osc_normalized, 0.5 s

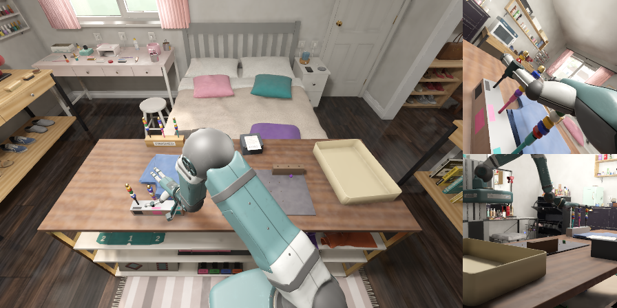R 526 367 945, 38 27 -88, 72 52 47, 96, tips 115 34 56, 27 142 98, 4 153 102. Base. Head -8 47. Camera -11 159 1681, 69 -9 -71, -14 -99 0

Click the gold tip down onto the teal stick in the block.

[-0.003, -0.001, -0.016, 0.000, 0.000, 0.000, -1.00, 0.009, -0.005, -0.017, 0.000, 0.000, 0.000, 0.000, 0.000, 0.000, 0.000, 0.000, 0.000, 0.000, 0.000]
